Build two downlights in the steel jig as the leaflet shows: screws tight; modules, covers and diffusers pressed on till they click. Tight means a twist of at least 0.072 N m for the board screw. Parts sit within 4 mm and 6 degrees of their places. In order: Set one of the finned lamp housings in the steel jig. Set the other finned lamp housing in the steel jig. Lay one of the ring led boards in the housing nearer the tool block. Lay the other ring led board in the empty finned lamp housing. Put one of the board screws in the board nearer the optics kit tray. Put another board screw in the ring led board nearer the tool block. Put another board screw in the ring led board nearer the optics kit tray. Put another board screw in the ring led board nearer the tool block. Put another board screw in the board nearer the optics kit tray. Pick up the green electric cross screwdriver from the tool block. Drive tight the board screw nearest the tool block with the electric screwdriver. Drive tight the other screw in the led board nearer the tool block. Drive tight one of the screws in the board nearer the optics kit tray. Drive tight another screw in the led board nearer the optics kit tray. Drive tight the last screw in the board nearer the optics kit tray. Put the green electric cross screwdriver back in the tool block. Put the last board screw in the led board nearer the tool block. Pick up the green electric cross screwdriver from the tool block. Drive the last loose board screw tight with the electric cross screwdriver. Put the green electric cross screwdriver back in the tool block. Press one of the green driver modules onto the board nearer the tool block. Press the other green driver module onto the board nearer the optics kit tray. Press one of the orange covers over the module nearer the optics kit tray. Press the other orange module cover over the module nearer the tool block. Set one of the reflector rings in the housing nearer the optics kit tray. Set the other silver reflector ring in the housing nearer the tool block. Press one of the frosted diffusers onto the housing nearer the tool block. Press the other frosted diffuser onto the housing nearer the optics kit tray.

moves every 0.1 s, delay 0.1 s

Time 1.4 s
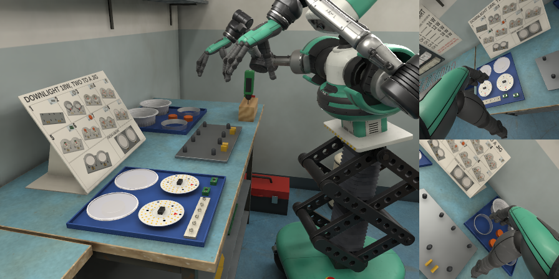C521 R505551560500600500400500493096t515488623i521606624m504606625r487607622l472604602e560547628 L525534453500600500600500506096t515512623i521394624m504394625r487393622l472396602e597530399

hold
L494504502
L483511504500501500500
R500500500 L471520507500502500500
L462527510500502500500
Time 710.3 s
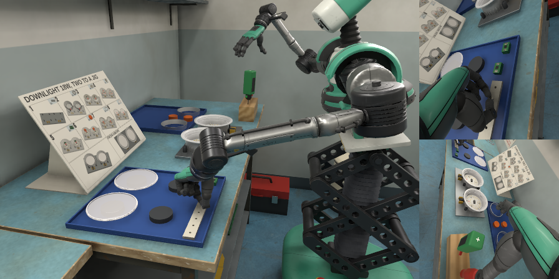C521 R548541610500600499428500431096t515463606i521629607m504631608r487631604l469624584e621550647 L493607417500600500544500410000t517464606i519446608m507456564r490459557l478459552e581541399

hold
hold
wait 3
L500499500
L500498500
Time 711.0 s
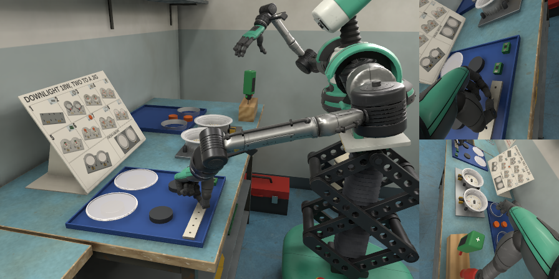C521 R548541610500600499428500431096t515463606i521629607m504631608r487631604l469624584e621550647 L493607418500600500544500410000t517464606i519446608m507456564r490459557l478459552e581541399

L500497500
hold
L501497499
hold
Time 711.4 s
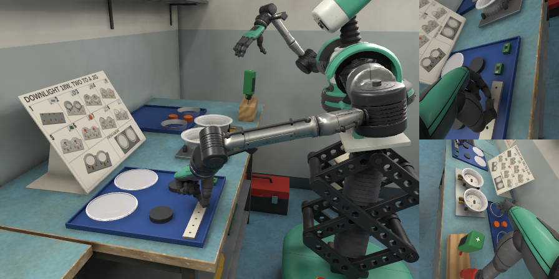C521 R548541610500600499428500431096t515463606i521629607m504631608r487631604l469624584e621550647 L493607418500600500544500410000t517464606i519446608m507456564r490459557l478459552e581541399

L500498500
hold
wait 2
L500493502500502500500
L498488504500504500500
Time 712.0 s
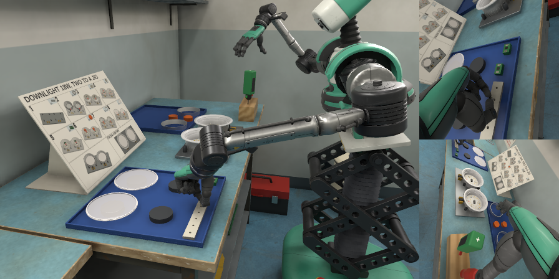C521 R548541610500600499428500431096t515463606i521629607m504631608r487631604l469624584e621550647 L493606417500600500544500410000t517464606i519446608m507456564r490459557l478459552e581541399

L495488510500510500500
L493492515499515499500
L491493519499518499500
L491494520500519499500
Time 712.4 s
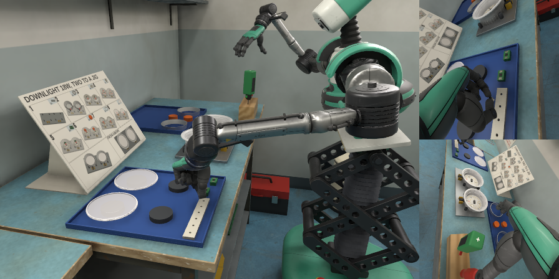C521 R548541610500600500428500431096t515463606i521629607m504631608r487631604l469624584e621550647 L491602421500600500531500405000t517464606i519446608m507456564r490459557l478459552e577543400

L491493520500520499500t501497499i501504497r500499500
L491493521499520498500
L492493524499520498500
L494493529499520499500
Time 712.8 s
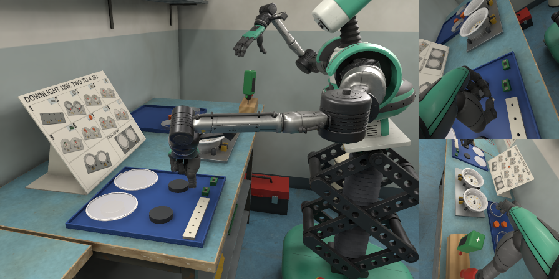C521 R548541610500600500428500431096t515463606i521629607m504631608r487631604l469624584e621550647 L487599430502600499503499400000t518465607i519446608m507456564r490458557l478459552e566547406

L498492536500519499500i500503499m500500501
L501491541500518499500m500500502r500500501l501501501
L505491545500516499500i500502499m500500503r500501502l501501502e485499513
L508492547499514499500e488498511
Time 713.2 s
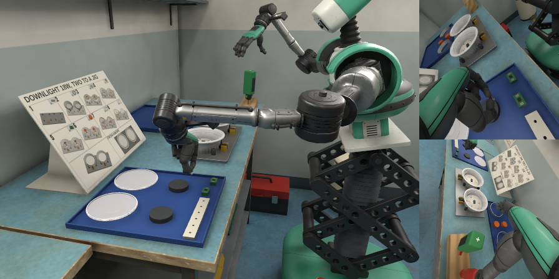C521 R548541610500600500428500431096t515463606i521629607m504631608r487631604l469624584e621550647 L486596444503600498475498403000t518465607i519446608m507456565r490458558l478459552e557549413

L511493547499512499500t500497499m500500502r500500502e489499510
L513493547500510499500
L513493547501509499500
L513493547501509499500
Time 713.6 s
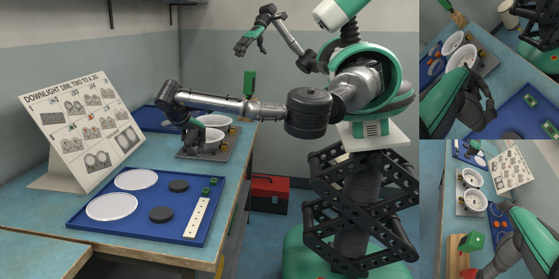C521 R548541610500600500428500431096t515463606i521629607m504631608r487631604l469624584e621550647 L490593464503600496458497409000t518464607i519446608m507456567r490458560l479460554e552549418

L513494547500509499500
L512494547500509500500
L512494547500510500500e485499520
L512494547500510499500
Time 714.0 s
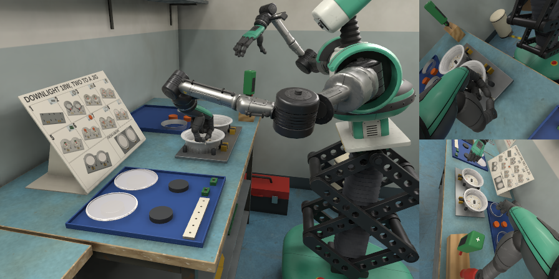C521 R548541610500600500428500431096t515463606i521629607m504631608r487631604l469624584e621550647 L495590484503600495446498416000t518464607i519446608m507456567r490458560l479460554e547550424

L511496548500511499500
L511497548500511499500
L510498548500512499500
L510500548501513500500e484499538
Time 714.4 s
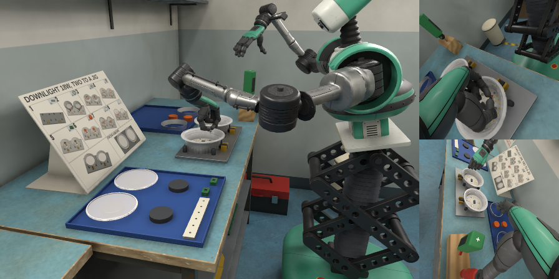C521 R548541610500600500428500431096t515463606i521629607m504631608r487631604l469624584e621550647 L500588504504600494434498425000t518464607i519446608m507456567r490458560l479460554e540550436

L509502548501514500500e486498542
L508503548500515500500e488498547
L507506548500516499500e490499553
L506508548500517499500
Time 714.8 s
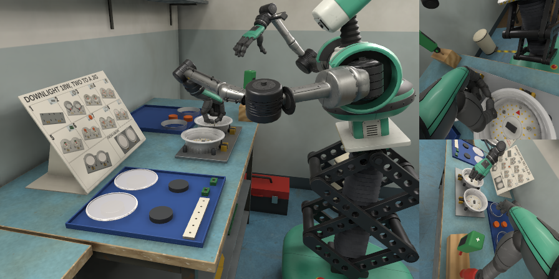C521 R548541610500600500428500431096t515463606i521629607m504631608r487631604l469624584e621550647 L503589524503600493420499440000t518464607i519446608m507456567r490458560l479460554e534550454

L505510547500517500500
L505514544500516500500
L504519532500512500500
L503521519500507500500t501496498
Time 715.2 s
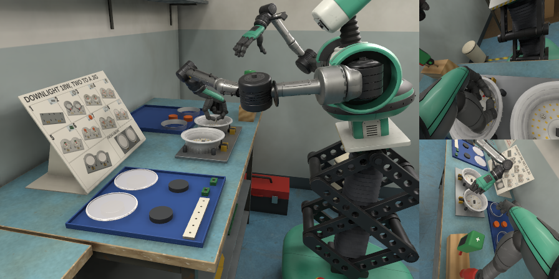C521 R548541610500600500428500431096t515463606i521629607m504631608r487631604l469624584e621550647 L506594543503600492408500461000t518464607i519446608m507456567r490458560l479460554e533550479

L501514507i501503499m500500499r500500499
Lt501497498
Li500502499m499500500
Lm500500501r500500501
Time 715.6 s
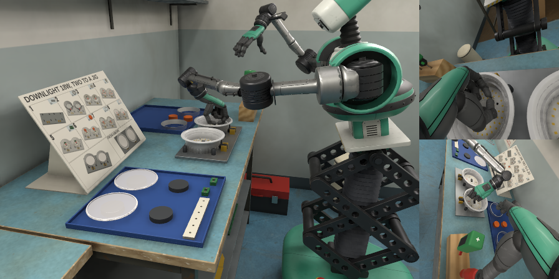C521 R548541610500600499428500431096t515463606i521629607m504631608r487631604l469624584e621550647 L506600549503600492406500467000t518464607i519446608m507456567r490458560l479460554e535551487

L500500500
L498503500500501500500
L496506500
L496506500
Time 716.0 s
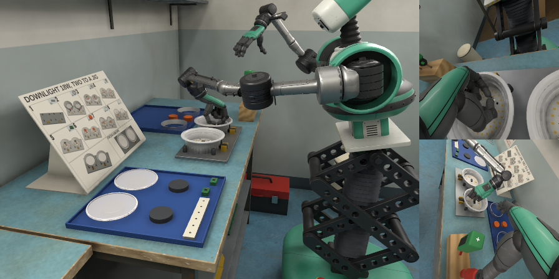C521 R548541610500600499428500431096t515463606i521629607m504631608r487631604l469624584e621550647 L506600548503600492405500467000t518464606i519445608m507456568r490458560l479460554e535551487

L498505501
hold
L500501500
hold
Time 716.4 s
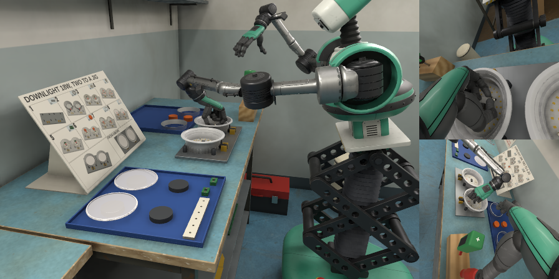C521 R548541610500600499428500431096t515463606i521629607m504631608r487631604l469624584e621550647 L505602549503600492405500468000t518464606i519445608m507456568r490458560l479460554e536552489

hold
hold
L501500499
hold
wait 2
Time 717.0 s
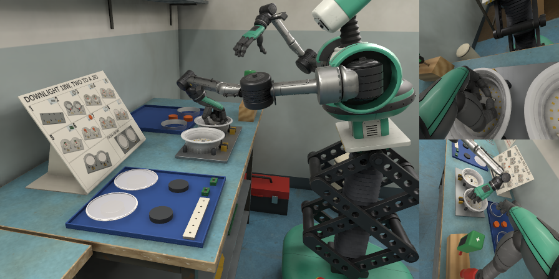C521 R548541610500600499428500431096t515463606i521629607m504631608r487631604l469624584e621550647 L505603548503600492405500468000t518464606i519445608m507456568r490458560l479460554e535552489

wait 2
L501501500
hold
L500501500
hold
L500501500
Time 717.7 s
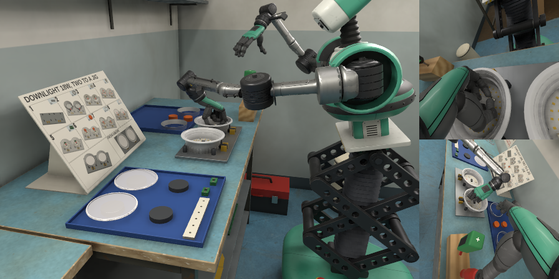C521 R548541610500600499428500431096t515463606i521629607m504631608r487631604l469624584e621550647 L505603548503600492405500468000t518464606i519445608m507456568r490458560l479460554e535552489

hold
L500501500
L500501500
hold
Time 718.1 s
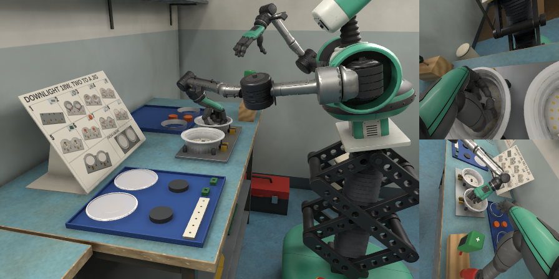C521 R548541610500600499428500431096t515463606i521629607m504631608r487631604l469624584e621550647 L505603549503600492405500468000t518464606i519445608m507456568r490458560l479460554e536552489

hold
hold
L501500500t499498499i501503498
hold
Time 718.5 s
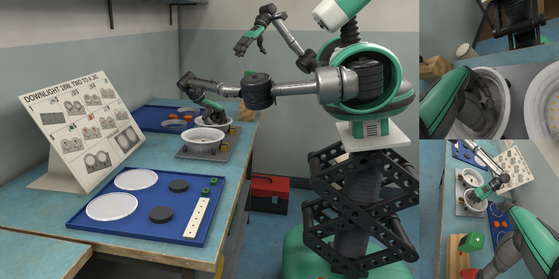C521 R548541610500600499428500431096t515463606i521629607m504631608r487631604l469624584e621550647 L505604549503600492405500468000t518464606i519445608m507456568r490458560l479460554e536552489

L500501499
hold
hold
L500500500
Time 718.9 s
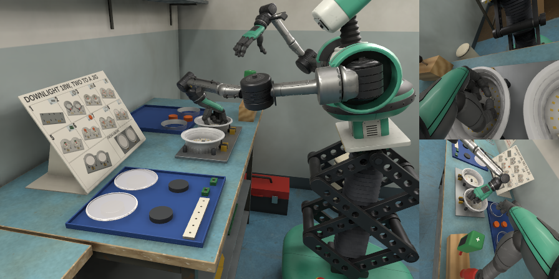C521 R548541610500600499428500431096t515463606i521629607m504631608r487631604l469624584e621550647 L505604548503600492405500468000t517464606i519446608m507456568r490458560l479460554e536553489

hold
hold
Lt500499499i500501499
Lt500499500i500501500
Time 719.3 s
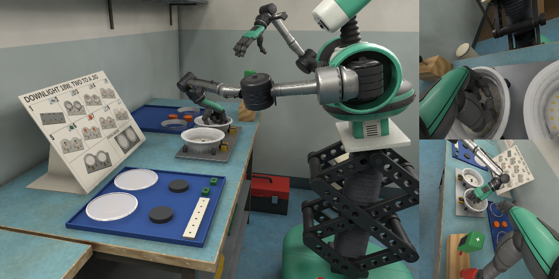C521 R548541610500600499428500431096t515463606i521629607m504631608r487631604l469624584e621550647 L505604549503600492405500468000t517464606i519446608m507456568r490458560l479460554e536553489

Lt500501500i500499500
Lt500502500i500498500
Lt500503500i500497500
Lt500504500i499494500m500500502r500500501l500500501
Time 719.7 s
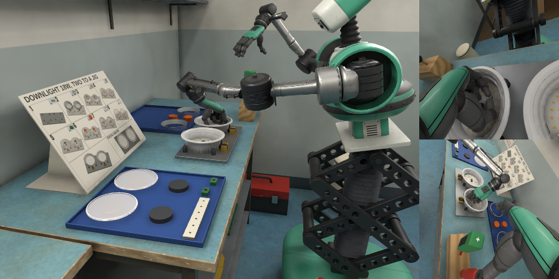C521 R548541610500600499428500431096t515463606i521629607m504631608r487631604l469624584e621550647 L505604548503600492405500468000t517465606i519444608m507456568r490458560l479460554e536553489

Lt500502500m500500504r500501503l500500502
Lm500500505r500502503l500500503
Lr500502503
Lm500500503r500500502
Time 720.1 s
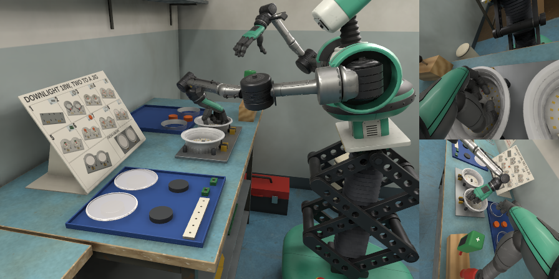C521 R548541610500600499428500431096t515463606i521629607m504631608r487631604l469624584e621550647 L505604548503600492405500468005t517468606i518439608m507456571r490459563l479460556e536553489

Lr500500502l500500502
hold
L500499500
Lr500500501l500501501
L500497500
L501496500
L501494500l501500500
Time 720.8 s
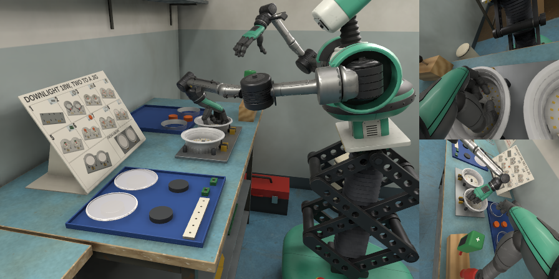C521 R548541610500600499428500431096t515463606i521629607m504631608r487631604l469624584e621550647 L505604549503600492405500468005t517467606i518439608m507456574r490460566l478460559e536553489

L500493501
L500492502
L500491502
L500493501
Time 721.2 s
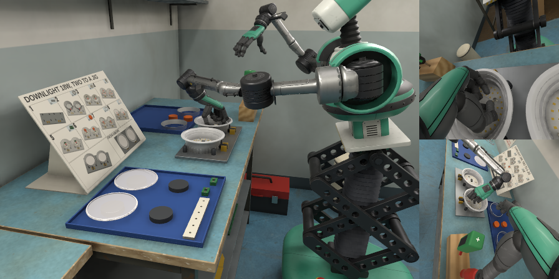C521 R548541610500600499428500431096t515463606i521629607m504631608r487631604l469624584e621550647 L505601549503600492405500468005t517467606i518439608m507456574r490460566l479461560e536552489

L500496501
hold
hold
hold
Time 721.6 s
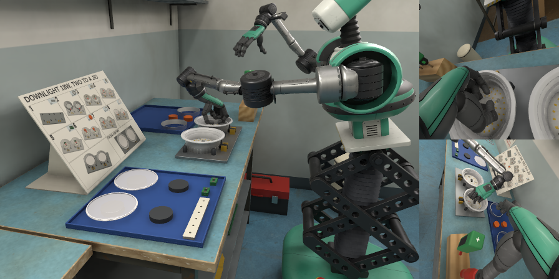C521 R548541610500600499428500431096t515463606i521629607m504631608r487631604l469624584e621550647 L505599549503600492405500468005t517467606i518439608m507456574r490460566l479461560e536551490

Rt500501500i500499501
Rt500505505i500495506m500496503r500499502
Rt501512511i500489511m500491508r500493507l500498503
Rt500519514i500482514m500481514r500489510l500494507
Rt499519512i500478513m500479514r500479514l502485514
Rt500513507i500486507m500485509r500484511l502483515
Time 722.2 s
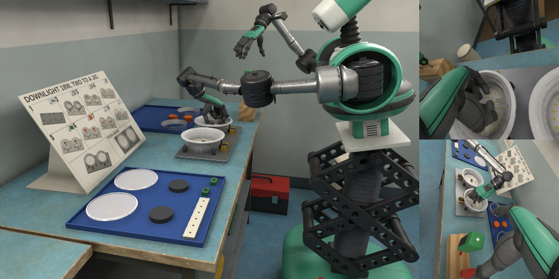C521 R548541610500600499428500431096t515477618i521617619m504618619r487623612l469621589e621550647 L505599549503600492405500468005t517467606i518439608m507456574r490460566l479461560e536551490

Rt501507503m500492504
Rt500503501r500495503
Rr500497501l501497502
R499503499500498500500t499506501i500490501m500494500r500492501l501495503 L500494498500499500500
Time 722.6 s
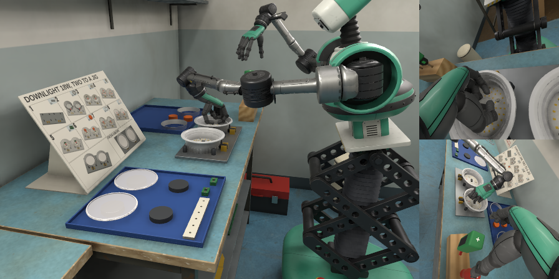C521 R548541610500600499428500431096t515488623i521606624m504606625r487608621l471605602e621550647 L505599549503600492405500468005t517467606i518439608m507456574r490460566l479461560e536551490

R496510496500496500500t500511501i500484501m500489500r500488500l501491505 L498485496500497500500
R494515495501494500500t500515501i500485501m500488500r500488500l500491505 L495482490500493501500e494492481
R495518496501494500500t500514500i500494500m500488500r500489500l500491504 L493488482500487501500e492496467
R497514497t500506500i500495500m500490500r500490500l500491503 L492494475500483501500
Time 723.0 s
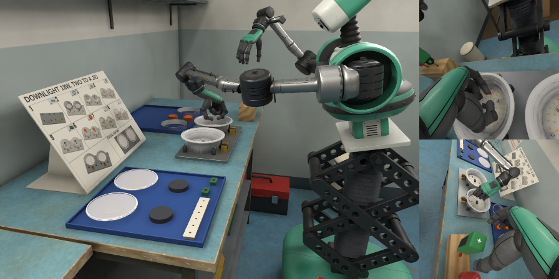C521 R546546609500600500433500426077t515500624i521591625m504595625r487596622l472596607e620552647 L504594547502600492408499461005t517467606i518439608m507456574r490460566l479461560e534549486

R499507498t500505500m500495500r500495500l500498501 L491497473500481500500
R500501499500499501500t500504500i500499500m501500500r500496500l500497501 L491496473500481500500
Rt500508500i500498500m501500500 L491496473500481501500
R501500500500500500500t500501500i500499500m500498500 L491496473500481501500
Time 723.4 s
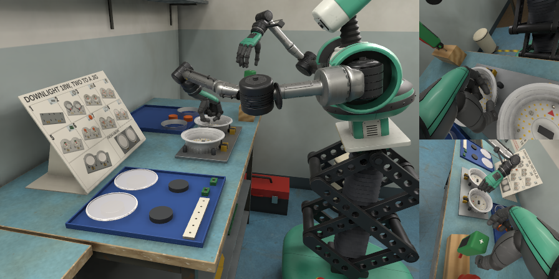C521 R546549608500600500434500424066t515508624i521588625m504589625r487588622l472591609e621553647 L500593536504600493422498438005t517467606i518439608m507456574r490460566l479461560e532550469

L491496473500481501500
L491497473500481500500e506499463
Rt500498500 L491497473500481500500
L491496473500481501500
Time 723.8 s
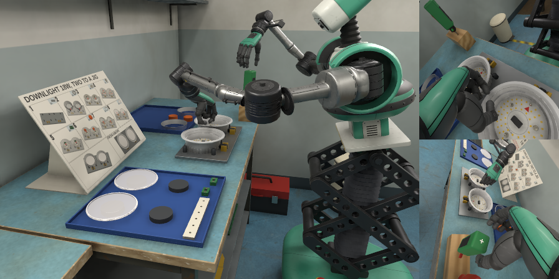C521 R546549608500600500434500425063t515508624i521586625m504587625r487587622l472589609e621553647 L496591524504600494442497419005t517467606i518439608m507456574r490460566l479461560e534551453

R500499500 L491495473500481501500
L491496473500481501500
L491496474500481501500
L491496474500481501500
